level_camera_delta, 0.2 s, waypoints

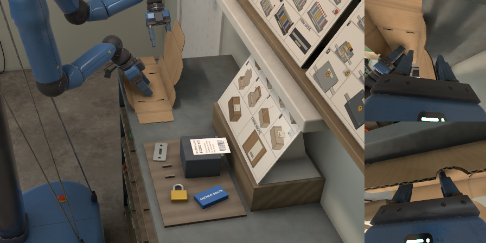R -100 1104 1745, 54 83 11, -20 0 98, 66. L -48 1008 1926, 20 81 -55, 97 -9 22, 56. Base. Camera 1124, 2 59 81, 100 -3 0

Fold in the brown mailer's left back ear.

R500510498499500502500 L510480540500494497479 B500500500
